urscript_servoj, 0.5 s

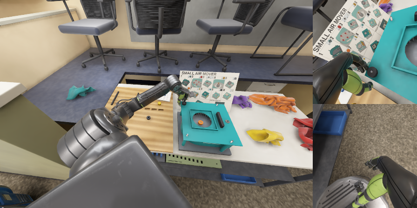R joints -31 14 0 63 85 -17 0, 141 -260 501, 16 70 -69, 54 -65 -53, 96, tips 15 -12 123, 21 106 124, 4 106 125, -13 107 122, -28 104 102. L joints 25 43 -15 101 34 -78 23, 529 344 913, 0 0 -100, -100 -8 0, 33, tips 15 -22 125, 23 -71 125, 6 -70 125, -10 -41 65, -21 -39 59. Torso joints 456. Base. Head 50 47. Camera 71 62 1425, 44 53 -73, 77 -64 0
servoj([-0.5379, 0.2412, 0.0067, 1.0952, 1.4871, -0.2987, -0.0019]) # right
rq_move(0) # right
set_thumb([0.015, -0.012, 0.123]) # right
set_index([0.021, 0.106, 0.124]) # right
set_middle([0.004, 0.106, 0.125]) # right
set_ring([-0.013, 0.107, 0.122]) # right
set_little([-0.028, 0.104, 0.102]) # right
servoj([0.4394, 0.7439, -0.2535, 1.7684, 0.6017, -1.3656, 0.4078]) # left
rq_move(166) # left
set_thumb([0.015, -0.022, 0.125]) # left
set_index([0.023, -0.071, 0.125]) # left
set_middle([0.006, -0.070, 0.125]) # left
set_ring([-0.010, -0.041, 0.065]) # left
set_little([-0.021, -0.039, 0.059]) # left
set_torso([0.456])
set_base([0.000, 0.000, 0.0000])
set_head([0.8774, 0.8129])

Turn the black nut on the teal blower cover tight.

servoj([-0.5390, 0.2411, 0.0058, 1.0971, 1.4836, -0.2970, 0.0018]) # right
servoj([0.4964, 0.6804, -0.3111, 1.7472, 0.5446, -1.3910, 0.4376]) # left
rq_move(168) # left
set_thumb([0.015, -0.022, 0.124]) # left
set_index([0.024, -0.070, 0.125]) # left
set_ring([-0.010, -0.041, 0.066]) # left
